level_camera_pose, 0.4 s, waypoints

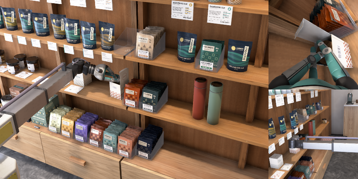R -102 834 1650, 96 27 -7, -27 96 2, 29, tips 0 33 131, 13 12 155, -16 8 156. Camera 955, -2 49 87, 100 3 0
R474709662596527493473596502029t500500500i500500500m500500500

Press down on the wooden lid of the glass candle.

R474711662595529493471596502030
